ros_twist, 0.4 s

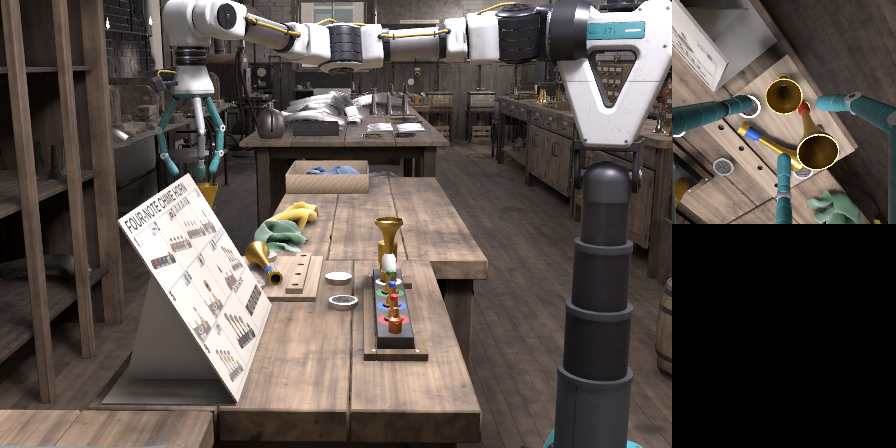R 520 -704 259, 0 0 -100, -64 -77 0, 72, tips 0 -42 199, 37 21 200, -36 21 200. Base. Camera 1663 237 471, -86 -47 -22, -48 88 -1

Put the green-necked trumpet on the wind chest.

twist: {linear: {x: 0.003, y: 0.000, z: -0.162}, angular: {x: 0.00, y: 0.00, z: 0.00}}
gripper: {position: 0.072}
thumb: {thumb_x: 0.000, thumb_y: 0.000, thumb_z: 0.000}
index: {index_x: 0.000, index_y: 0.000, index_z: 0.000}
middle: {middle_x: 0.000, middle_y: 0.000, middle_z: 0.000}
cmd_vel: {linear: {x: 0.000, y: 0.000}, angular: {z: 0.000}}
